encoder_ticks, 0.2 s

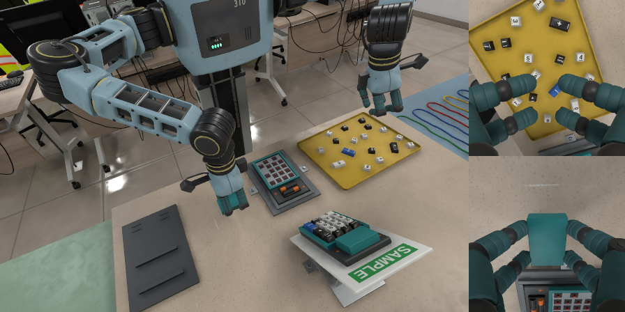R joints 100 41 -115 96 -84 72 51, 493 -190 57, -1 0 -100, -100 0 1, 33, tips 19 -24 130, 19 25 131, -19 25 131, -19 -24 131. L joints 106 53 -108 109 -92 87 33, 470 247 131, 7 16 -98, 93 -37 0, 17, tips 19 17 109, 19 -16 109, -19 -16 109, -19 16 109. Torso joints 699. Base. Camera 817 -248 543, -67 18 -72, 39 91 -13
3184,2520,741,3135,1096,2863,2629,33,19,-24,130,19,25,131,-19,25,131,-19,-24,131,3250,2650,817,3287,1006,3039,2424,17,19,17,109,19,-16,109,-19,-16,109,-19,16,109,699,0,0,2048

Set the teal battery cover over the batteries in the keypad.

3165,2411,766,3084,1104,2864,2694,18,19,-14,128,19,9,126,-19,10,126,-19,-9,126,3250,2650,817,3287,1006,3039,2424,17,19,17,109,19,-17,109,-19,-17,109,-19,16,109,699,0,0,2048
